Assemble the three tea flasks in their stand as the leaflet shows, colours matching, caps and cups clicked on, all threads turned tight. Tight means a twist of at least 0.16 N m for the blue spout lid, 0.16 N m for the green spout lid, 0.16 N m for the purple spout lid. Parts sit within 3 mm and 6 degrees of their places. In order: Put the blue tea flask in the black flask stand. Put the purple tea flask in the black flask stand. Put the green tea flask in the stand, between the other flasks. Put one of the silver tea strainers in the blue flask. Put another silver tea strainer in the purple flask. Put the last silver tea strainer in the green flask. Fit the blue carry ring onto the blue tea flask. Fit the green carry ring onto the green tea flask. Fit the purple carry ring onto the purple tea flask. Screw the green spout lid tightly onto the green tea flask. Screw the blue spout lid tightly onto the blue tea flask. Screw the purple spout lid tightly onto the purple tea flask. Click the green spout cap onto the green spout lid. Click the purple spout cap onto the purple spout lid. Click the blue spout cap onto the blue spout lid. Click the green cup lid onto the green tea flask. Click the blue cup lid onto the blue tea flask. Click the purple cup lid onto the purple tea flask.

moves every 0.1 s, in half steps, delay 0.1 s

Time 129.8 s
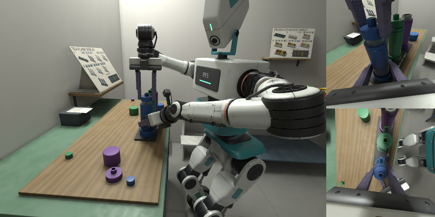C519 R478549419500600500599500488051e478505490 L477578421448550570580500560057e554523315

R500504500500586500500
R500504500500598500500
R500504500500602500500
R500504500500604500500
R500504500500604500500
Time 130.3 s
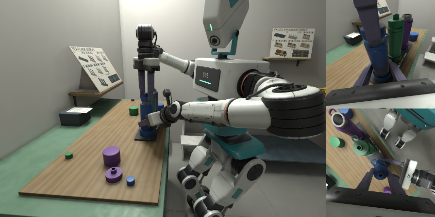C519 R478549419500600500547500412051e480499492 L477578421448550570580500560057e554523315

R500504500502604500500
R500504500502604500500
R500504500500602500500
R500504502500602500500
R500504500502604500500
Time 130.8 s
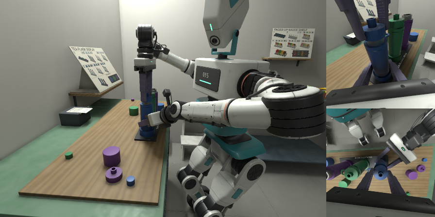C519 R478549419500600499453499412051e482495493 L477578421448550570580500560057e554523316

R500504500502604500500
R500504500502604500500
R500504502500604500500e511478502
R502504500500604500500
R502504500500602500500
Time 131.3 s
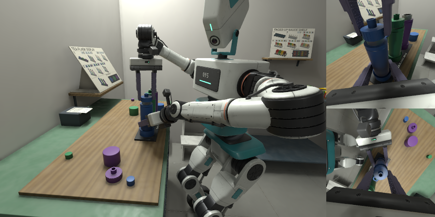C519 R478549419499600500402499481051e484491493 L477578421448550569580500560057e554523316

R500504500500602498500
R500504500500604498500e514476499
R502504500500604500500
R502504500500602500500
R500504500500602498500
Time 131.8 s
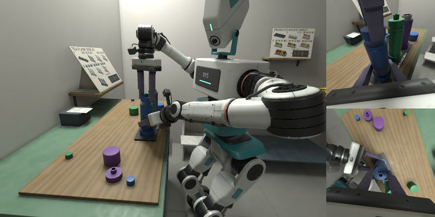C519 R478549419499600500436500577051e488484494 L477578421448550569580500560057e554523316

R500504500500602498500
R500504500500602500500e519474494
R500504500500604500500
R500504500500604500500
R500504500500602500500
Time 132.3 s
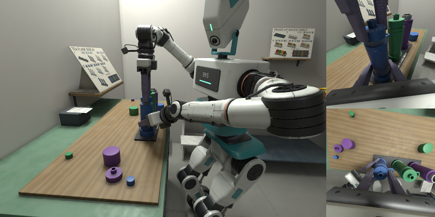C519 R478549419500600500520500598051e492479493 L477578421448550569580500560057e554523316

R500504500500602500500
R500504500500602500500e528472488
R500504500500602500500
R500504500500602500500
R500504500500600500500
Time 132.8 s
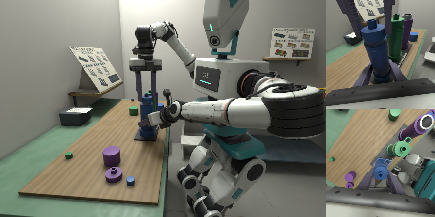C519 R478550419500600500592500539051e499472491 L477578421448550569580500560057e554523316

R500504500502590500500
R502504500502576500500e541472475
R500504500500546500500e540474475
R500502500500516500500
hold
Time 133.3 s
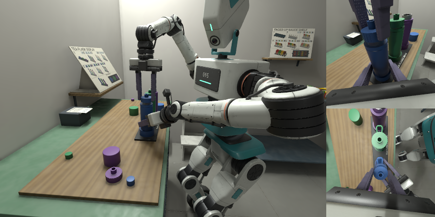C519 R478550419500600500597500474051e508465486 L477578421448550569580500560057e554523316

hold
R500502500502500500510
R500502500502500500508
hold
hold
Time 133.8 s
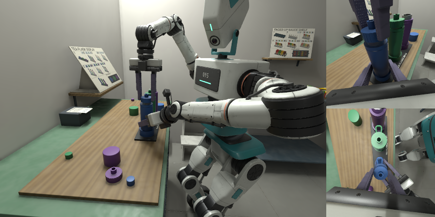C519 R478550419500600500596500474051e508465485 L477578421448550570580500560057e554523316

hold
hold
R500500500500496500500
R500500500500470500500
R500500500500438500500
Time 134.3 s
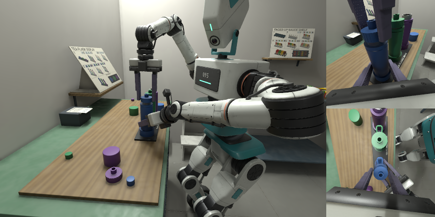C519 R478550419500600500597500478059e508465485 L477578421448550570580500560057e554523315

R500500500500416500500
R500500500500404500500
R500500500500398500500
R500500500498398500500
R500502500500398500500
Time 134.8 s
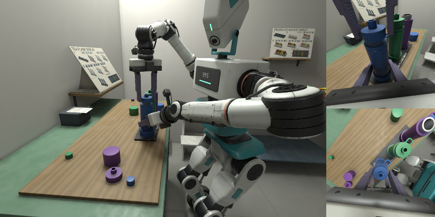C519 R478550419500600500581500559059e501470489 L477578421448550570580500560057e554523315

R500502500500398500500
R500500500500398500500e477522509
R500500502500398500500
R502500500500398500500
R500500500500398500500
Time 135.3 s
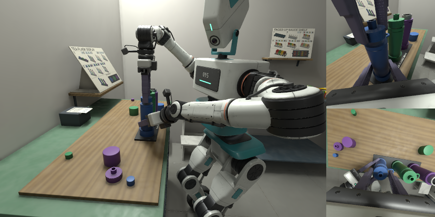C519 R478550419500600500496500600059e493477492 L477578421448550570580500560057e554523315

R500500500500398500500
R500502500500398500500e484522501
R498500500500398500500
R500500500500398500500
R500500498500398498500
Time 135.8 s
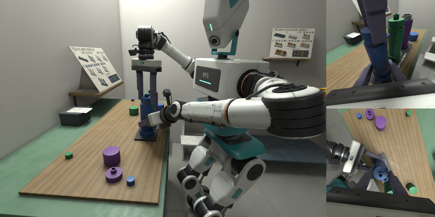C519 R478550419500600500410500544059e487485494 L477578421448550570580500560057e554523315

R500502500500398500500
R500500500500398500500e490518500
R500500500500398500500
R500500500500398500500
R500502500500398500500
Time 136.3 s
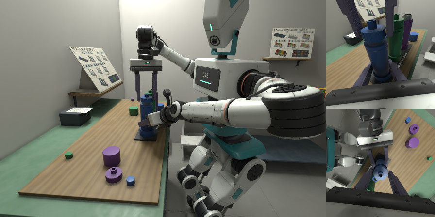C519 R478550419500600500409500458059e484490493 L477578421448550570580500560057e554523315

R500500500502398500500
R500500500502396500500e493516497
R500500500500396500500
R500500500500398500500
R500502500500398500500
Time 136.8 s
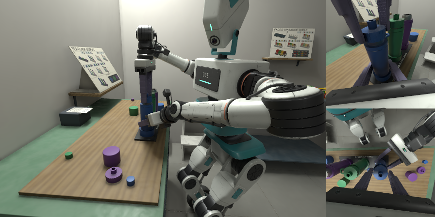C519 R478550419500600500485500401059e481496493 L477578421448550570580500560057e554523315

R500500500500398500500
R500500500500398500500e497510497
R500500500500398500500e503490497
R500500500500398500500
R500500500500398500500e498506498
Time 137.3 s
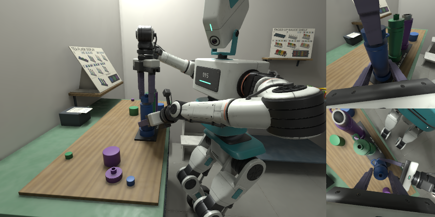C519 R478550419500600500573500432059e480499492 L477578421448550570580500560057e554523315

R500502500500406500500
R500500500500422500500e492526492
R500500500500452500500e492528490
hold
hold
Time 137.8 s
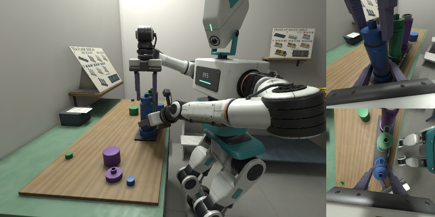C519 R478550419501600500600499493059e479504491 L477578421448550570580500560057e554523315

R500500500500500502485
hold
hold
hold
hold
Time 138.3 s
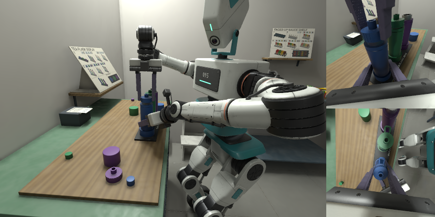C519 R478550419500600500600500493050e479504491 L477578421448550570580500560057e554523315

hold
R500500500500504500492
R500500500500532500500
R500500500500564500500
R500502500500588500500e508472508
R500502500500600500500
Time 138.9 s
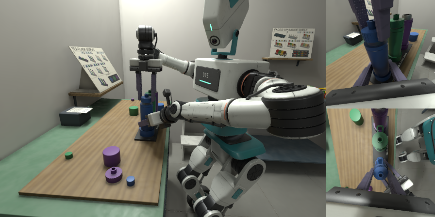C519 R478550419500600500595500469050e479503491 L477578421448550570580500560057e554523315

R500502500500604500500e510474506
R500502500500606500500
R500502500500608500500
R500502500500608500500
R500502500500606500500
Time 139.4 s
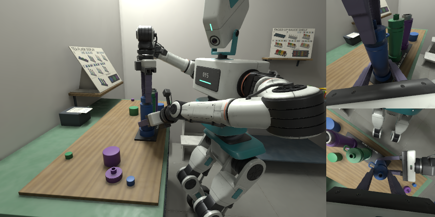C519 R478550419500600500526500403050e481496493 L477578421448550570580500560057e554523316

R500502500500606500500e511476504
R500502500500606500500
R500502500500606500500
R500502500500608500500
R500502500500608500500e515474501
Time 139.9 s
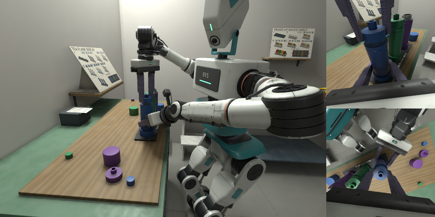C519 R478550419500600500432500427050e484490493 L477578421448550570580500560057e554523316

R500502500500606500500
R500502500500606500500
R500502500500606500500
R500502500500606500500
R500502500500608500500
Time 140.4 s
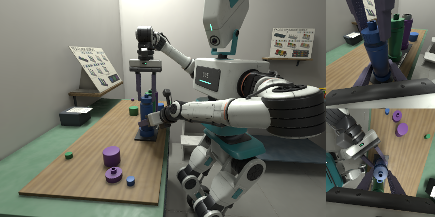C519 R478550419500600500405500530050e489483493 L477578421448550570580500560057e554523316

R500502500500608500500
R500502500500606500500
R500502500500606500500
R500502500502606500500
R500502500502606500500
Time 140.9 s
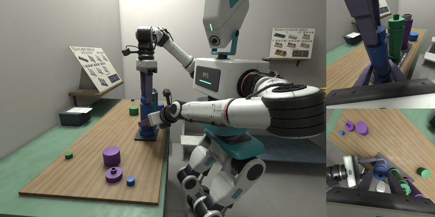C519 R478551419500600500466500594050e492478493 L477578421448550570580500560057e554523316

R500502500500608500500
R500502500500608500500e530470487
R500502500502606500500
R500502500502606500500
R500502500500606500500
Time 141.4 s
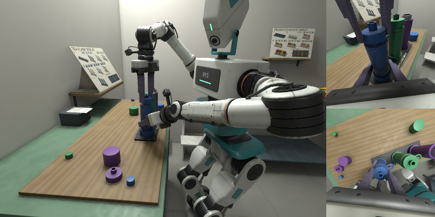C519 R478551419500600500563500578050e499471490 L477578421448550570580500560057e554523316

R500502500500606500500
R500500500502596500500
R500500500502582500500
R500500500500550500500
R500500500500518500500
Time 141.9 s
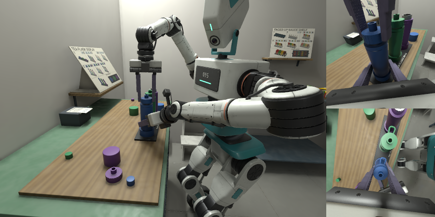C519 R478551419500600500600500496050e508465486 L477578421448550570580500560057e554523316

hold
hold
R500500500500498500510
R500500500500500500509
hold
hold
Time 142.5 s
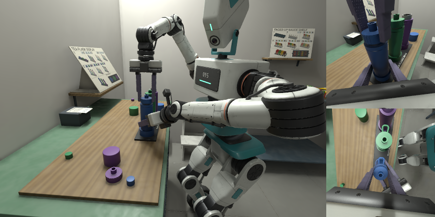C519 R478551419500600500599500488050e508465485 L477578421448550570580500560057e554523315

hold
hold
R500500500500484500500
R500500500500452500500
R500500500500424500500
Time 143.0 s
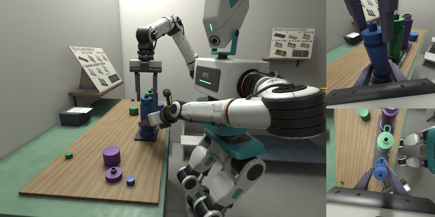C519 R478551419500600500600500505059e507466486 L477578421448550570580500560057e554523316

R500502500500404500500e472520514
R500500500500396500500
R500500500500394500500
R500500500500394500500
R500502500500394500500
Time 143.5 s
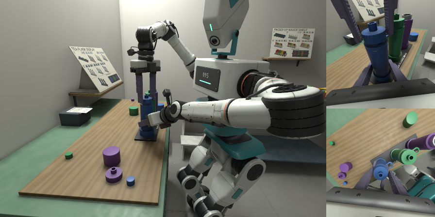C519 R478551419500600500553500585059e498472491 L477578421448550570580500560057e554523315

R500500500500394500500
R500500500500394500500e479522507
R500500500500394500500
R500500500500394500500
R498502500500394500500
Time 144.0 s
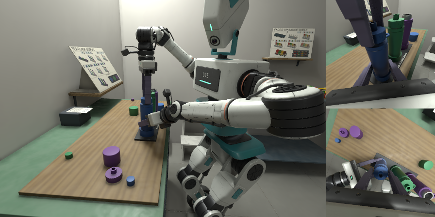C519 R478551419500600500464500593059e493478492 L477578421448550570580500560057e554523315

R500502500500394500500
R502500500500392500500e484522503
R500500500500392500500
R500500500500394500500
R500500500500394500500
